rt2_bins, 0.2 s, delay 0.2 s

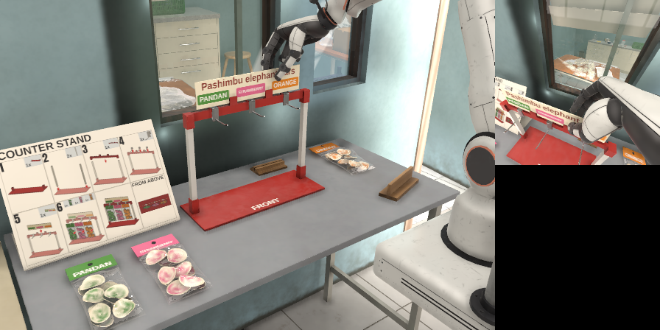R 755 18 384, 4 48 -87, 100 4 7, 23, tips 21 45 177, 34 88 178, 9 89 178, -14 57 94, -30 56 84. Base. Camera -327 810 722, 76 -49 -43, -54 -84 -1

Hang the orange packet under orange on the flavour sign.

0 132 114 144 125 134 111 118 128 119 128 128 137 128 127 137 128 128 128 128 128 128 128 128 128 128
